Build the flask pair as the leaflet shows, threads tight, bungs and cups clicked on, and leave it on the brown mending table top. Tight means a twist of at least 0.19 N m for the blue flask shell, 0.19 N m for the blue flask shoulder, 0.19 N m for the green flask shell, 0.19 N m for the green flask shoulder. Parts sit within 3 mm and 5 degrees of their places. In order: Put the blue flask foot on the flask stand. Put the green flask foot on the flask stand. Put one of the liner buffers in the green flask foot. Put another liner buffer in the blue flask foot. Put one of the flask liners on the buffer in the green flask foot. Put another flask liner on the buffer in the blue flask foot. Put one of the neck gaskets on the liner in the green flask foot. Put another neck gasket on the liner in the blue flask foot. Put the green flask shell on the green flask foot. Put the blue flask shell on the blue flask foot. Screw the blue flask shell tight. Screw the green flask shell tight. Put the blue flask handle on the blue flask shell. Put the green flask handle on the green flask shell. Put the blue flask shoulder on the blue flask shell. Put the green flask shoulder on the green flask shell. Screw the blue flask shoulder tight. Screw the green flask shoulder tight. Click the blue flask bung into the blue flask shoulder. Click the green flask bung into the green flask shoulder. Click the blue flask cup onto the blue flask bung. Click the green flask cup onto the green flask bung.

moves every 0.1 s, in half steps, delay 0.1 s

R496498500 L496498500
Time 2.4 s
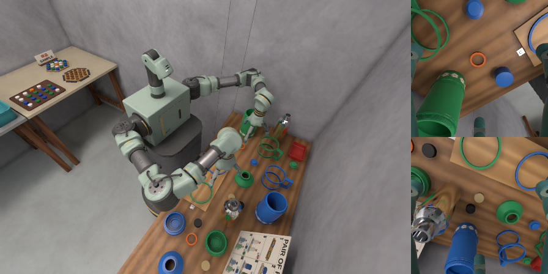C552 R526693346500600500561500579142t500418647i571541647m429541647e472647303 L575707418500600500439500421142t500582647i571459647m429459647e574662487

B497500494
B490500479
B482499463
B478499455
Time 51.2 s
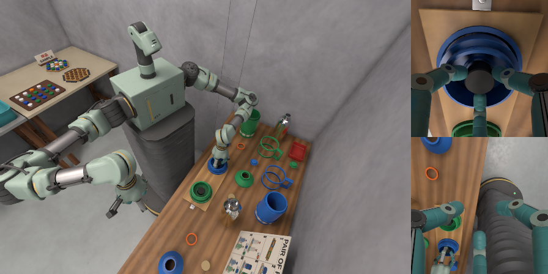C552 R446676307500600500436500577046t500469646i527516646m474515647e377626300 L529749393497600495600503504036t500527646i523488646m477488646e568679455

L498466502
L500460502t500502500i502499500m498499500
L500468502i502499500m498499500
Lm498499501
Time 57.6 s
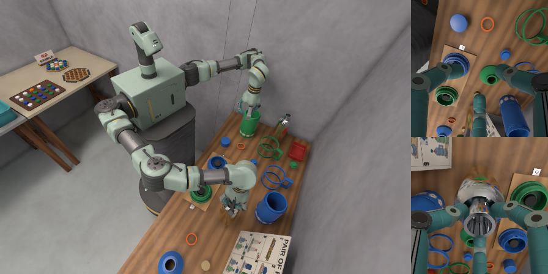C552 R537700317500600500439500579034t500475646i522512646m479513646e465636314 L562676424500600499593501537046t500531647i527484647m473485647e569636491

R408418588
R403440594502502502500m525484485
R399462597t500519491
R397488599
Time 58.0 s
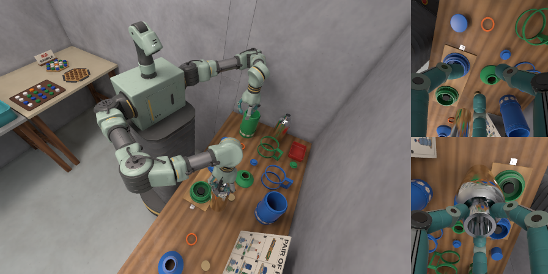C552 R523687331501600499439501579033t500476646i522512646m479513646e455627309 L562676424500600499593501537046t500531647i527484647m473485647e569636492

R401510595
R420530576
R446542551
R471534527
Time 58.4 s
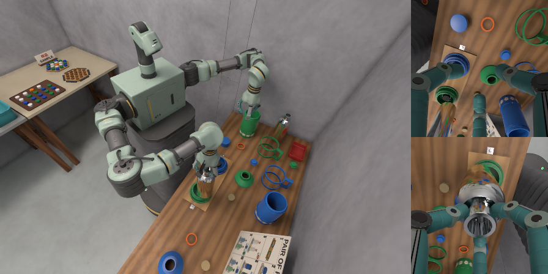C552 R508687346500600499439501580033t500476646i522512646m479513646e450627305 L562676424500600499593501537046t500531647i527484647m473485647e569636491

hold
hold
hold
hold
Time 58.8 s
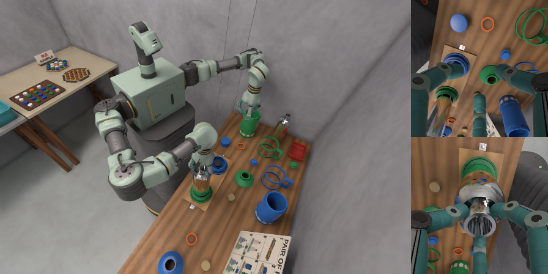C552 R504692349500600500440500580033t500476646i522512646m479513646e450631305 L562676424500600499593501537046t500531647i527484647m473485647e569636491

R496496502
R496498502502500498500
R496502500
R496504500
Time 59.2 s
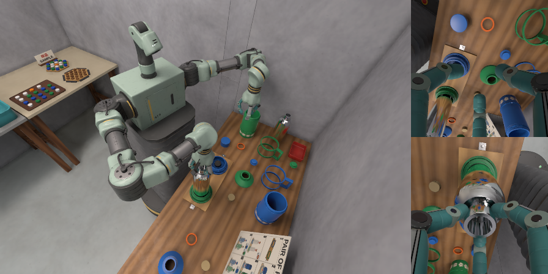C552 R504692349500600500439499580033t500476646i522512646m479513646e450631305 L562676424500600499593500537046t500531647i527484647m473485647e569636491

R496508500
R496508500
R496510500
R498510500
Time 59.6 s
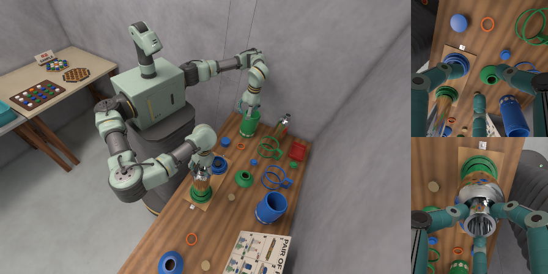C552 R504694349500600501439499580033t500476646i522512646m479513646e450632304 L562676424500600499593500537046t500531647i527484647m473485647e569636491

R498510500
R498510500
R496508500
R496508502
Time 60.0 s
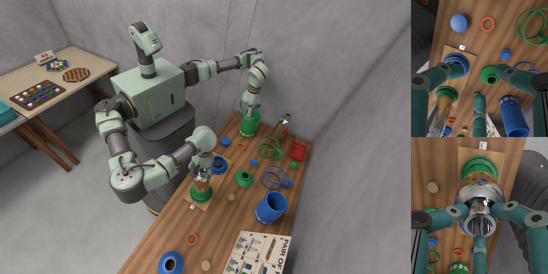C552 R504696349500600501440499580033t500476646i522512646m479513646e450634304 L562676424500600499593500537046t500531647i527484647m473485647e569636491

R496504502
hold
R496498500
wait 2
Rt500510496i486493494m513491494 Lt500507500i507496500m493496500
Rt500500501i499500500m501500500 Lt500508500
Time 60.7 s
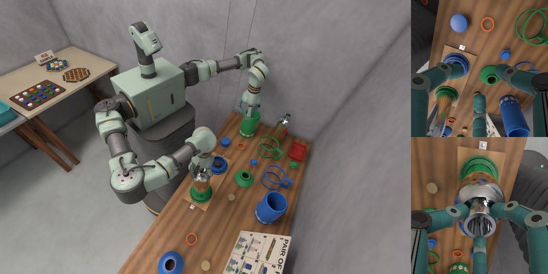C552 R504697349500600501439499580033t500476646i522512646m479513646e450635304 L562676424500600499593500537046t500531647i527484647m473485647e569636491

Rt500499500i501501500m499501500
Rt500498500i502501500m498501500
Rt500497499i503502499m497501499 Lm499499500
R496496500t500492500i507504500m492504500 L496492500
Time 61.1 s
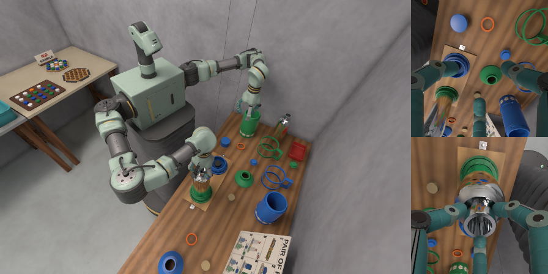C552 R504697349500600501439499580038t500473646i524514646m477514647e450635304 L562676424500600499593500537061t500539647i533481647m467481647e569636491

R496470500t500489500i509505500m490506500 L498468500
R488442495500502500500 L506442502500498500500
R465426476500506500500 L535432516500494500500
R434428455500512500500m498501500 L569438529500486500500
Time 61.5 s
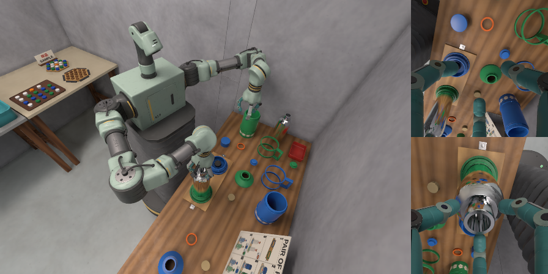C552 R504694349500600501440499580058t500463646i532518646m468519647e449632304 L562673424500600499593500537062t500539647i533480647m466481647e569634491

R407446436500516500500 L600460541502480500500
R393462425500518500500 L616478548502474500500
R388474419500518500500 L624492550502472500500
R386478417500518502500 L628498550500472498500
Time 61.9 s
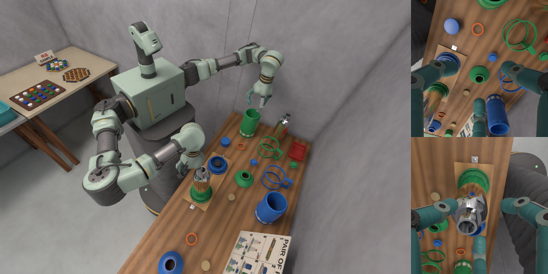C552 R492684340501600501446500584061t500461646i533519646m466520646e434627299 L576665429499600500589501545062t500539647i533480647m466481647e567630495

R386480419500520502500 L628498552500472498500
R384480418500518502500 L628498552502472498500
R384480418500518500500 L628498552502470498500
R384480418500518500500 L628498550502470496500
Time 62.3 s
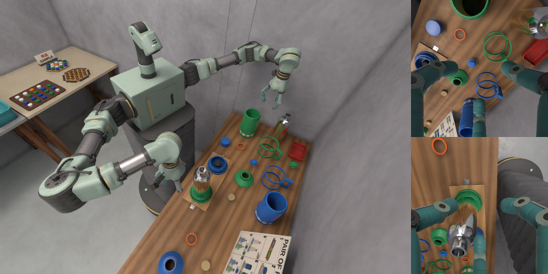C552 R474681327500600501455499589061t500461646i533519646m466520646e411626295 L597665437498600499581502559062t500539647i533480647m466481647e567630497

R386480419500518500500 L628498550502470496500
R392480423498518502500 L626498550502472496500
R411484438498514502500 L620502548502474498500
R430488453498512502500 L610510543500476498500
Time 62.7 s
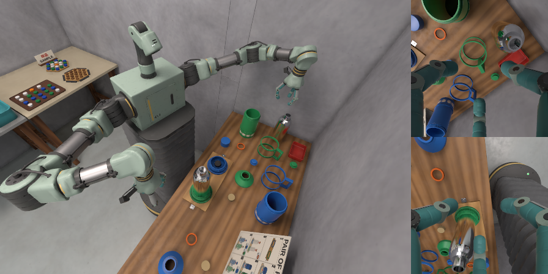C552 R456678313501600501464499593061t500461646i533519646m466520646e387627297 L618665446499600500570501572062t500539647i533480647m466481647e568627490

R453492470 L588534534500482498500
R473494483 L561572525
L533606514502496496500
L514626509
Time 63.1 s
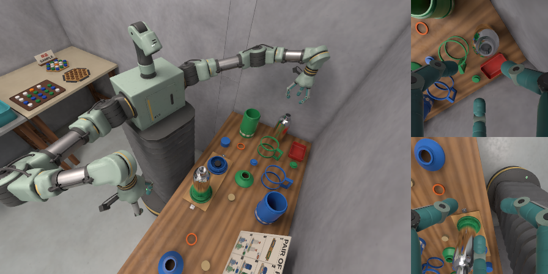C552 R446677307500600500469500595061t500461646i533519646m466520646e377629299 L634670452499600499561501579062t500539647i533480647m466481647e572627479

L504618504
L498598502
L496568500
L496536498
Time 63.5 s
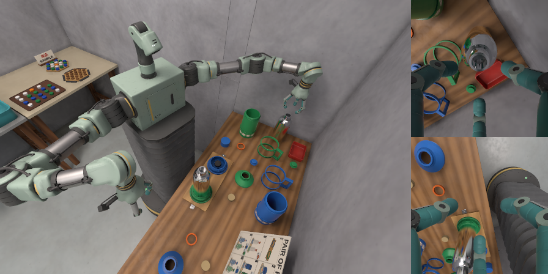C552 R446677307500600500469500595061t500461646i533519646m466520646e376629300 L637689453500600501561500579062t500539647i533480647m466481647e572638481

hold
hold
hold
hold
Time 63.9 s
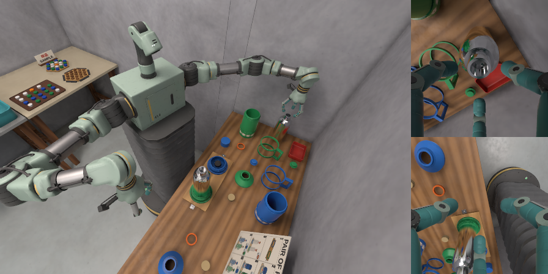C552 R446677307500600500469500595061t500461646i533519646m466520646e377629300 L637694452500600500561500579062t500539647i533480647m466481647e572641482

hold
hold
L496496502
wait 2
L494522502
L494548504498500500500
L494566504
L496564502
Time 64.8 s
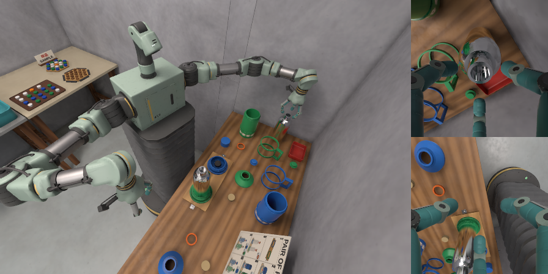C552 R446677306500600500469500595061t500461646i533519646m466520646e377629300 L636699453500600500561500579062t500539647i533480647m466481647e572642483

L498542500
hold
hold
hold
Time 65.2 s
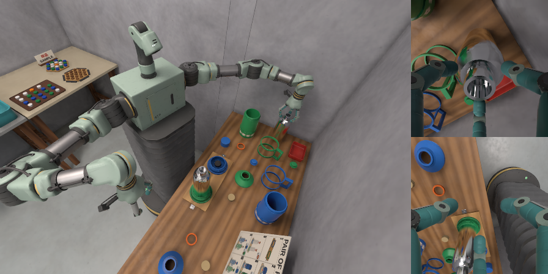C552 R446677307500600500469500595061t500461646i533519646m466520646e377629300 L636706453500600500561500579062t500539647i533480647m466481647e572647483

hold
L496498502t500491500i492505500m508504500
Lt500487500i489507500m511506500
Lt500487500i489507500m511506500
Lt500491499i492504499m508505499
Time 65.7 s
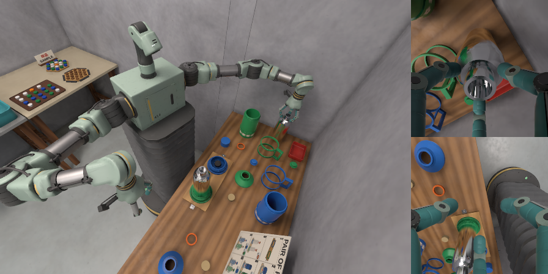C552 R446677307500600500469500595061t500461646i533519646m466520646e377629300 L636706453500600500561500579048t500531647i528484647m472484647e572647484

L496496500t500493498i491505497m508505497
Lt500488495i485509493m515509493
Lt500484493i480512490m520512490
Lt500484493i481511490
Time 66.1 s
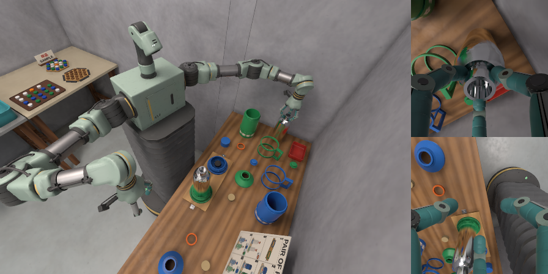C552 R446677307500600500469500595061t500461646i533519646m466520646e377629300 L636706453500600500561500579035t500525647i522488647m477487646e572647484

Li480511490m519512490
Lt500484493i480511489m520512490
L494478500500502500500i479511489m520512489
L488448495500506500500t500483493m521513489
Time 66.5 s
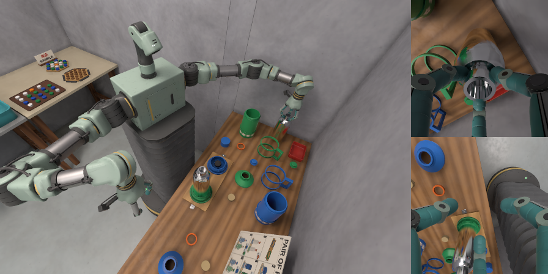C552 R446677307500600500469500595061t500461646i533519646m466520646e377629300 L636706453500600500561500579033t500524646i521488646m478487646e572647484

L476414489500512500500t500483492i479512488
R496498500 L459384480500518500500t500482492i478512488m522513488
L443372471500522500500t500480491i476514486m524515486
L432368465500526500500t500479490i475514485m525516485
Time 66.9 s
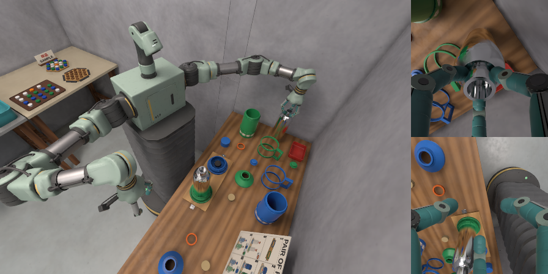C552 R446677307500600500469500595061t500461646i533519646m466520646e377629300 L633694451500600500566500575033t500524646i521488646m478487646e572642486

L418384456500526500500
L402408447500526500500
L387440439500526500500
L375466432500526502500
